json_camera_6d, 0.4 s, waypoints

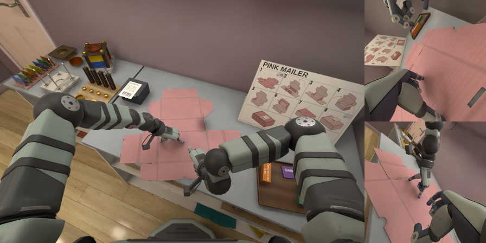R 43 159 658, -7 44 89, -30 -86 41, 31, tips 13 9 91, 13 69 91, 5 37 62, -9 34 55. L -47 96 794, -1 49 87, -100 1 -2, 61, tips 10 10 102, 13 -90 103, 5 -36 62, -8 -34 55. Base. Head 0 54. Camera 711, 0 -58 -81
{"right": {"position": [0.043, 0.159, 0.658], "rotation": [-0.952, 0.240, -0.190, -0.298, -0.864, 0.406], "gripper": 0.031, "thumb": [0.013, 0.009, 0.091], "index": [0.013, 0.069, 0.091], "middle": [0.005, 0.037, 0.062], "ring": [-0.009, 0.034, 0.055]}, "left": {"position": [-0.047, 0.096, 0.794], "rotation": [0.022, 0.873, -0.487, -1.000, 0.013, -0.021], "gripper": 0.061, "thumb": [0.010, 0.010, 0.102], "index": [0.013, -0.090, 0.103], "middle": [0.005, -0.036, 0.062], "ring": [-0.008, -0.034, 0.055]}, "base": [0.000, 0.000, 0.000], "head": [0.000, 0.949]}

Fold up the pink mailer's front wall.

{"right": {"position": [0.047, 0.182, 0.655], "rotation": [-0.953, 0.240, -0.186, -0.297, -0.862, 0.410], "gripper": 0.031, "thumb": [0.013, 0.010, 0.091], "index": [0.013, 0.069, 0.092], "middle": [0.005, 0.037, 0.062], "ring": [-0.009, 0.034, 0.056]}, "left": {"position": [-0.051, 0.110, 0.807], "rotation": [0.002, 0.866, -0.501, -1.000, -0.012, -0.024], "gripper": 0.046, "thumb": [0.009, 0.004, 0.103], "index": [0.019, -0.090, 0.103], "middle": [0.005, -0.036, 0.063], "ring": [-0.008, -0.034, 0.055]}, "base": [0.000, 0.000, 0.000], "head": [-0.001, 0.949]}
